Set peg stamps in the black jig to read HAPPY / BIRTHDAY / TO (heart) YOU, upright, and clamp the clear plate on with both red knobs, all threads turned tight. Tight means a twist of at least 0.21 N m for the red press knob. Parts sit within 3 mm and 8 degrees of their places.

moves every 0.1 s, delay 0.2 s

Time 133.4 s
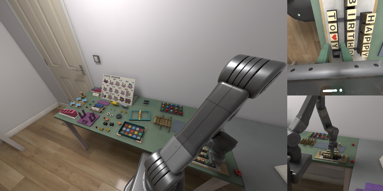C538 R602675309500600500533500595027e573530311

R508491542500485500500
R510498549500483500500
R510500550501482500500
R509500549501482500500
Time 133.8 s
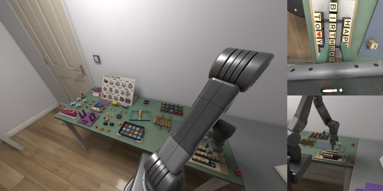C538 R605668323500600499517500599027e564526312

R509499549500483500500
R510499549500483500500
R510500549501482500500
R509500549501482500500
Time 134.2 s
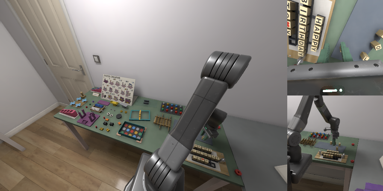C538 R609668345500600499490501599027e564530323

R509500548500482500500
R509502546500483500500
R508506541501485500500
R505512528501491500500
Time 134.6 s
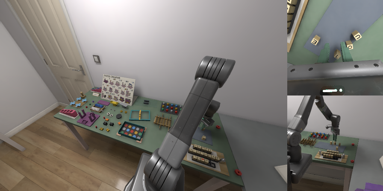C538 R614668367500600499463501593027e565536333

R502516513
R500513504
R500506501
R499502500
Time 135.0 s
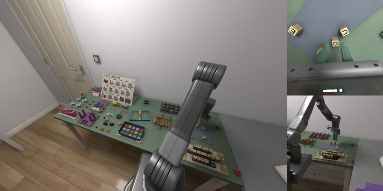C538 R616674377499600499453500588027e567544341

R499500499
hold
hold
hold
R499499499500499500500
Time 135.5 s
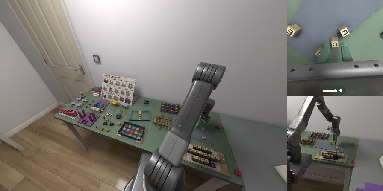C538 R616675377500600500453500588027e568545342

R499501499
R499504500500499500500
R500508500500499500500
R500512499
R499512499
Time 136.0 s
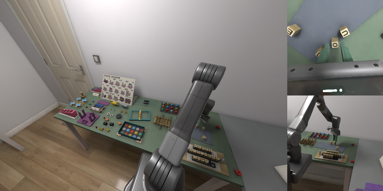C538 R616676377500600500452500588027e568546343

R499508499
R499503500
hold
hold
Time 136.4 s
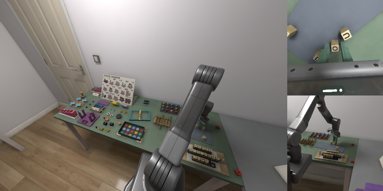C538 R616681377499600500452500588027e570548345

R499499499500499500473
hold
hold
hold
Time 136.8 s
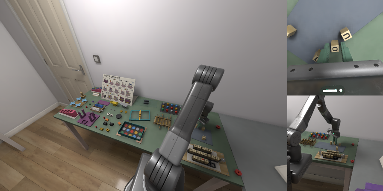C538 R616681377499600500451500587027e570549345

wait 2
R499498500
R499489500
R499478499
R499465496
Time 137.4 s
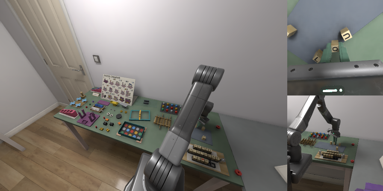C538 R616681377499600500451500587017e570549345

R499458492500502500500
R496467478500507500500
R494482462500513500500
R494492451500516500500
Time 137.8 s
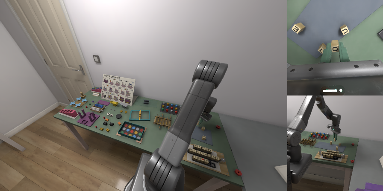C538 R616667376500600500452500588017e565540338

R493497448500518500500
R492499447500519500500
R492500447499519500500
R492500447499518500500
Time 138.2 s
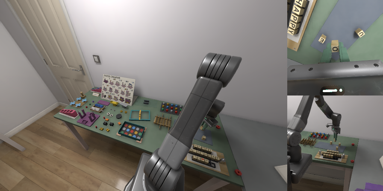C538 R613663357499600501473499596017e563532327

R492499447499518500500
R493499446500519500500
R493500447500519499500
R492501448499518500500
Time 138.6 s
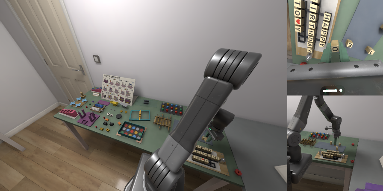C538 R610663333499600500501500600017e563526316

R493504453499516500500
R495512467499511500500
R497518482499505500500
R498515493
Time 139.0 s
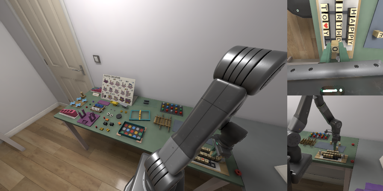C537 R608664311500600501529499596017e564524305

R499508498
hold
hold
hold
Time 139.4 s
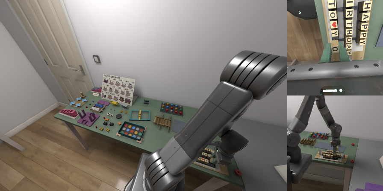C538 R607670306499600500533500594017e570527306

R499508501
R499516502500499500500
R499518501
R499516500
R499514500
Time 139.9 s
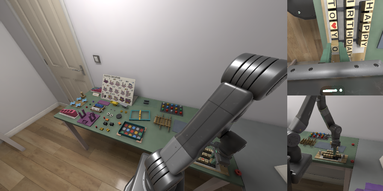C538 R607673307499600500532501595017e573529308

R499512500501500499510
R499507500
R499502500500500500500
hold
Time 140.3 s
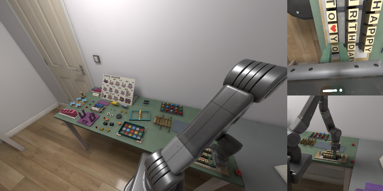C538 R607680307500600500532500595017e578533310

hold
hold
R499497500
R499489500
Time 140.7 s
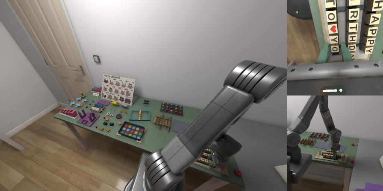C538 R607681307500600500532500595027e579534311

R499481501
R499473507
R499470516500498500500
R498479531500490500500
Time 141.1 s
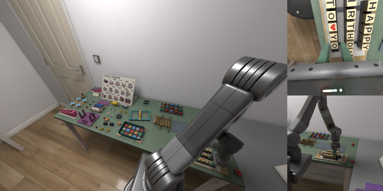C538 R607675307500600500532500595027e575531309

R498491544500481500500
R499498552500474500500
R499500553500470500500
R498500552500468500500
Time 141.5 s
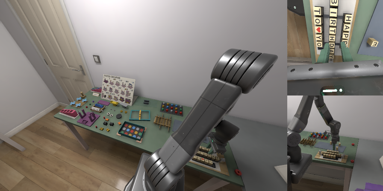C538 R607668322500600500512500599027e566526312

R498500551501468500500
R499499551501469500500
R499499552500469500500
R499499552500468500500
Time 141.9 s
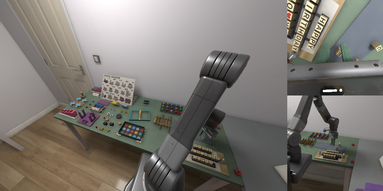C538 R607668346500600500465500593027e563530323

R498500551501469500500
R498502549501475500500
R499506544501483500500
R499512530501491500500
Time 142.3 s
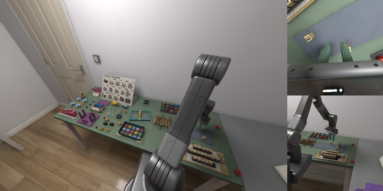C538 R606668368500600500426500567027e561535334

R499516514
R499513504
R500507501
R499503500500500500500
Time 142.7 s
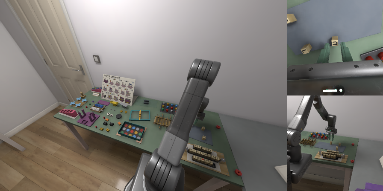C538 R606674380500600500418500558027e562541343

R499500499
hold
hold
hold
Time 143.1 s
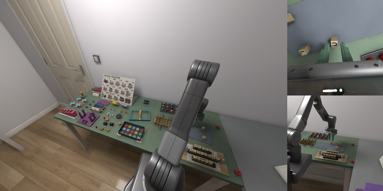C538 R606675380500600500418500558027e562543344

hold
R500502499
R500506499500501500500
R500511499
R500514499
R499511499
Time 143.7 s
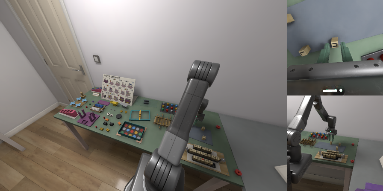C538 R606676380500600500419500558027e563544344

R499506500500500500473
hold
hold
hold
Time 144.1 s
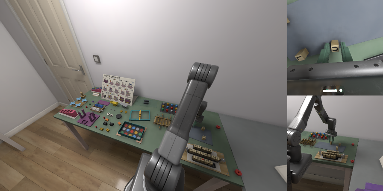C538 R606681380500600500419500559027e564547347

R499498499
R499490499
R500479499
R500466498
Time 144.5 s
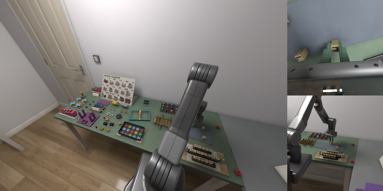C538 R606681380499600500419500559017e564547347

R500460494500499500500
R500467480500495500500
R502479466500488500500
R503490456500476500500
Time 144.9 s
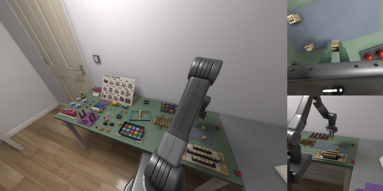C538 R606666378500600500418500557017e560539340

R503497452500465500500
R503500450499459500500
R504499450499457500500
R503499451500457500500
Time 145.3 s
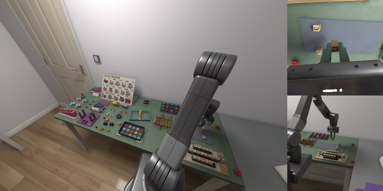C538 R608663359499600501402499520017e560531329

R503499451500458499500
R503500451500458499500
R503500451499457500500
R503499451499457500500
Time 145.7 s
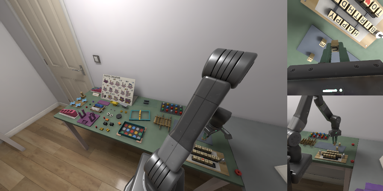C538 R610663337500600500410500457017e562527319

R503499451500459500500
R503502452500467500500
R503506457500476499500
R502512470499487499500
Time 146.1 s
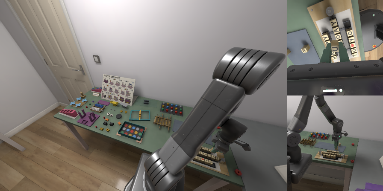C538 R612663316499600500452500412017e565525308

R500517485499495500500
R499514495
R499507499
R499502500
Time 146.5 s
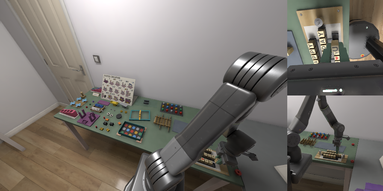C538 R613669305499600500467500405017e571527304

hold
hold
R499508501
R499516501500501500500
R499518501
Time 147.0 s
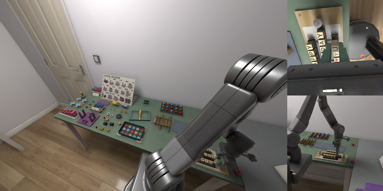C538 R613670304500600500467500405017e573528304

R499516500
R499514500
R499511500500500499510
R499508500
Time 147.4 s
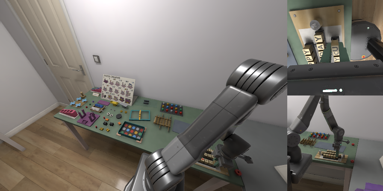C538 R613677305499600500467499406017e579533307

hold
hold
hold
hold
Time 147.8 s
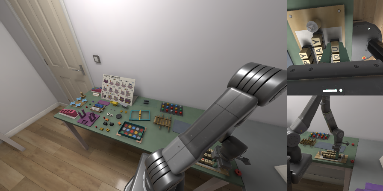C538 R613681305500600499467499406017e581535309

R499498500
R499489500
R498479501500500500539
R494471507
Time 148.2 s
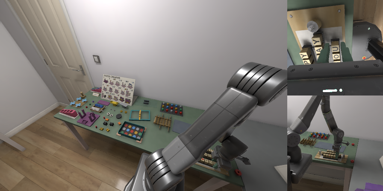C538 R613680305500600500467500406027e581535309

R488470516
R479481530
R472493541500499500500
R469498546500498500500
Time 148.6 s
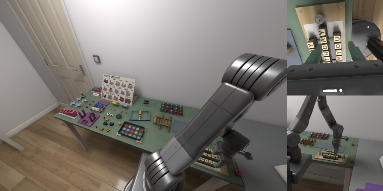C537 R610669308500600500467500406066e570527307

R468500546
R469500545501499501500
R469500546501499501500
R469500546501499500500
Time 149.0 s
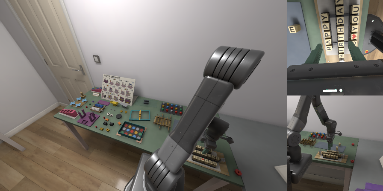C538 R598668327501600499468499405066e560525316

R468500546501499500500
R468500546
R469500546500499500500
R469500546500498500500
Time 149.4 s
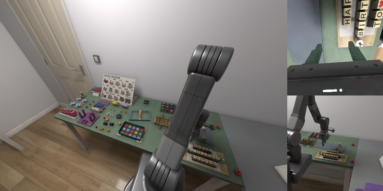C538 R584668347500600499470500405066e550526326

R469499546501498501500
R469499545
R469500546
R469500546501499500500
